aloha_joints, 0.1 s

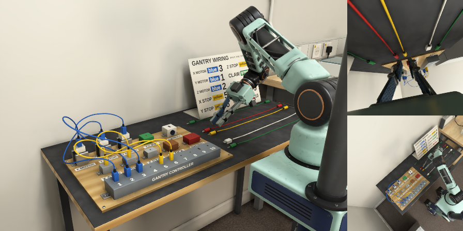R joints 9 62 -40 85 67 100 18, 491 -100 53, -1 79 -61, -100 -2 0, 21. Torso joints 308. Base. Camera -309 676 514, 76 -53 -37, -58 -82 -1
[0.155, 1.083, -0.703, 1.492, 1.163, 1.746, 0.316, 0.15, 0.308, 0.000, 0.000, 0.000]

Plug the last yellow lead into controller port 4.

[0.154, 1.084, -0.703, 1.499, 1.167, 1.734, 0.313, 0.15, 0.308, 0.000, 0.000, 0.000]
